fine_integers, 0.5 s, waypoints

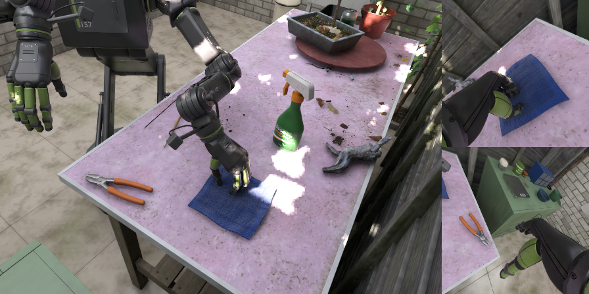R 546 -2 201, 0 0 -100, 100 0 0, 96, tips 15 -12 123, 21 106 124, 4 106 125, -13 107 122, -28 104 102. L 615 377 17, 1 0 -100, -56 -83 -1, 22, tips 15 -29 124, 21 -66 126, 4 -65 126, -12 -66 122, -27 -68 109. Camera 1092 301 609, -72 8 -69, 6 100 6
54570,-184,20109,-22190,-22231,47,9600,1492,-1201,12307,2112,10562,12425,393,10631,12533,-1256,10666,12164,-2816,10434,10224,61453,37694,1705,-29958,9220,-156,2181,1496,-2881,12397,2095,-6574,12602,413,-6549,12560,-1245,-6618,12167,-2744,-6776,10932

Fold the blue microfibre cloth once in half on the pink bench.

54620,-195,20089,-22191,-22229,25,9600,1492,-1200,12307,2113,10562,12425,393,10631,12533,-1256,10666,12164,-2816,10434,10224,59193,36117,2382,-29985,9240,43,2253,1450,-2766,12414,2095,-6473,12502,411,-6563,12589,-1248,-6580,12170,-2735,-6761,10930
